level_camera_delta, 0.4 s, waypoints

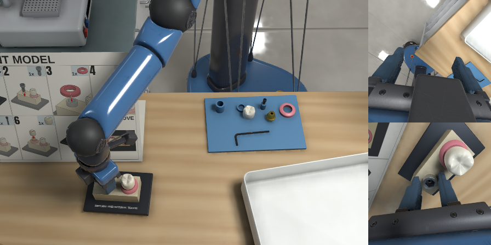R -200 968 404, -1 100 0, 71 1 -71, 33. L 600 772 552, 0 100 0, -83 0 -56, 94. Base. Camera 1039, -1 86 51, 100 1 0

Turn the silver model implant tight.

R500500500502404499500 L500500500 B500500500
